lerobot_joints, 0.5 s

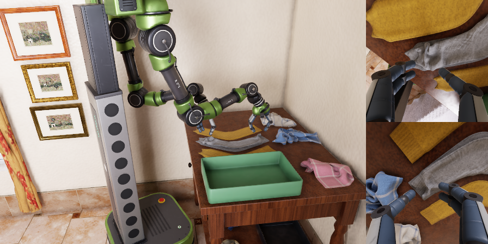R joints -1 15 88 -22 -70 -145, 619 -250 838, 0 0 -100, -85 53 0, 46, tips 0 -32 145, 12 31 146, -12 31 146. L joints -44 -1 108 19 -71 151, 369 -106 835, 0 0 -100, 29 -96 0, 46, tips 0 32 145, 12 -31 146, -12 -30 146. Torso joints 629. Base. Camera -327 -1252 1542, 39 81 -43, 89 -46 -5
{"right_j1.pos": -1.0, "right_j2.pos": 15.3, "right_j3.pos": 88.1, "right_j4.pos": -22.1, "right_j5.pos": -69.6, "right_j6.pos": -145.4, "right_grip.pos": 36, "right_thumb_x.pos": 0.0, "right_thumb_y.pos": -32.1, "right_thumb_z.pos": 145.2, "right_index_x.pos": 11.5, "right_index_y.pos": 31.0, "right_index_z.pos": 146.2, "right_middle_x.pos": -11.5, "right_middle_y.pos": 30.9, "right_middle_z.pos": 146.4, "left_j1.pos": -44.3, "left_j2.pos": -0.7, "left_j3.pos": 107.6, "left_j4.pos": 18.9, "left_j5.pos": -71.5, "left_j6.pos": 151.1, "left_grip.pos": 36, "left_thumb_x.pos": 0.0, "left_thumb_y.pos": 32.3, "left_thumb_z.pos": 145.4, "left_index_x.pos": 11.5, "left_index_y.pos": -30.8, "left_index_z.pos": 146.5, "left_middle_x.pos": -11.5, "left_middle_y.pos": -30.5, "left_middle_z.pos": 146.3, "t1.pos": 629.3, "forward.pos": 0.0, "left.pos": 0.0, "turn_left.pos": 0.0}

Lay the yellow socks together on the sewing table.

{"right_j1.pos": 2.7, "right_j2.pos": 13.5, "right_j3.pos": 93.0, "right_j4.pos": -19.9, "right_j5.pos": -71.5, "right_j6.pos": -149.7, "right_grip.pos": 36, "right_thumb_x.pos": 0.0, "right_thumb_y.pos": -32.6, "right_thumb_z.pos": 145.0, "right_index_x.pos": 11.5, "right_index_y.pos": 31.1, "right_index_z.pos": 146.1, "right_middle_x.pos": -11.5, "right_middle_y.pos": 31.1, "right_middle_z.pos": 146.5, "left_j1.pos": -47.7, "left_j2.pos": 1.6, "left_j3.pos": 108.0, "left_j4.pos": 16.9, "left_j5.pos": -73.3, "left_j6.pos": 154.8, "left_grip.pos": 37, "left_thumb_x.pos": 0.0, "left_thumb_y.pos": 32.4, "left_thumb_z.pos": 145.3, "left_index_x.pos": 11.5, "left_index_y.pos": -31.1, "left_index_z.pos": 146.5, "left_middle_x.pos": -11.5, "left_middle_y.pos": -31.1, "left_middle_z.pos": 146.2, "t1.pos": 629.3, "forward.pos": 0.0, "left.pos": 0.0, "turn_left.pos": 0.0}
